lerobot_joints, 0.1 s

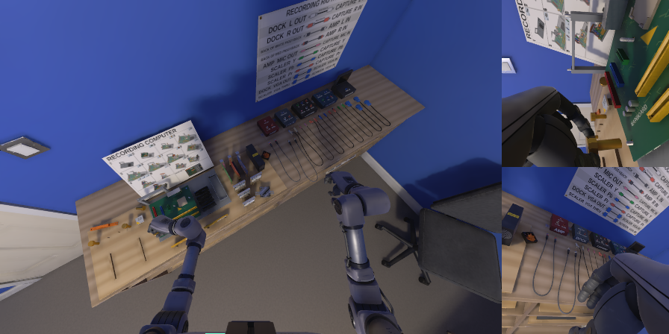R joints -7 18 124 14 -78 9, 433 -331 247, 0 0 -100, 100 2 0, 32, tips 15 23 124, 23 70 125, 5 70 126, -13 70 122, -33 70 109. L joints -14 1 76 -70 -79 59, 261 444 90, -49 64 -60, -69 -70 -19, 8, tips 15 -30 125, 22 -63 125, 5 -45 63, -12 -43 56, -28 -40 50. Torso joints 776. Base. Head 0 66. Camera 220 0 926, 41 0 -91, 0 -100 0
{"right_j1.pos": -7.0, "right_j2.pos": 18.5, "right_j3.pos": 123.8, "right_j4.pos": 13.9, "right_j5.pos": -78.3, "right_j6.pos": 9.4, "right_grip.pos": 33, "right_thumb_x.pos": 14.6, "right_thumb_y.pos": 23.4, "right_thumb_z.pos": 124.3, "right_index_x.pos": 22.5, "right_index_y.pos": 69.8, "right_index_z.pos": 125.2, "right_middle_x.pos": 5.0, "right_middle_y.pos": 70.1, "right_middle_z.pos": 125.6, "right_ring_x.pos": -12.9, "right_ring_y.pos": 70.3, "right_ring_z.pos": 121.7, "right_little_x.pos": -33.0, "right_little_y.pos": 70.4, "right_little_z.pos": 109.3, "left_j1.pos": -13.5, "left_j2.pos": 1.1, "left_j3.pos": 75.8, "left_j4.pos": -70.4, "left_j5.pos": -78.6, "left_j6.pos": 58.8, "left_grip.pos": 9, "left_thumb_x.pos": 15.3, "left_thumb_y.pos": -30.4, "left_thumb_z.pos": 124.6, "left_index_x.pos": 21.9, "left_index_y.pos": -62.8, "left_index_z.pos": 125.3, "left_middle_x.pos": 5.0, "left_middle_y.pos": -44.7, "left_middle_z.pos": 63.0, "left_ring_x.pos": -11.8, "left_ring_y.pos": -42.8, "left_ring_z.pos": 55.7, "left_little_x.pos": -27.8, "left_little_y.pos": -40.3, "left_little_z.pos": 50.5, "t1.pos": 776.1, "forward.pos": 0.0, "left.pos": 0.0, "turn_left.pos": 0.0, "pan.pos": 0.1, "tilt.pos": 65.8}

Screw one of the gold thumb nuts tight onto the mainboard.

{"right_j1.pos": -7.0, "right_j2.pos": 18.5, "right_j3.pos": 123.8, "right_j4.pos": 13.9, "right_j5.pos": -78.3, "right_j6.pos": 9.4, "right_grip.pos": 33, "right_thumb_x.pos": 14.6, "right_thumb_y.pos": 23.5, "right_thumb_z.pos": 124.3, "right_index_x.pos": 22.6, "right_index_y.pos": 69.7, "right_index_z.pos": 125.2, "right_middle_x.pos": 5.0, "right_middle_y.pos": 70.5, "right_middle_z.pos": 125.2, "right_ring_x.pos": -13.3, "right_ring_y.pos": 70.3, "right_ring_z.pos": 121.7, "right_little_x.pos": -33.2, "right_little_y.pos": 70.2, "right_little_z.pos": 109.3, "left_j1.pos": -12.9, "left_j2.pos": 1.1, "left_j3.pos": 75.2, "left_j4.pos": -69.4, "left_j5.pos": -78.7, "left_j6.pos": 57.2, "left_grip.pos": 0, "left_thumb_x.pos": 21.5, "left_thumb_y.pos": -57.4, "left_thumb_z.pos": 114.6, "left_index_x.pos": 19.9, "left_index_y.pos": -38.5, "left_index_z.pos": 114.7, "left_middle_x.pos": 5.0, "left_middle_y.pos": -44.8, "left_middle_z.pos": 62.9, "left_ring_x.pos": -11.7, "left_ring_y.pos": -42.9, "left_ring_z.pos": 55.7, "left_little_x.pos": -27.5, "left_little_y.pos": -39.9, "left_little_z.pos": 50.9, "t1.pos": 776.1, "forward.pos": -0.1, "left.pos": 0.2, "turn_left.pos": 0.0, "pan.pos": 0.1, "tilt.pos": 65.8}
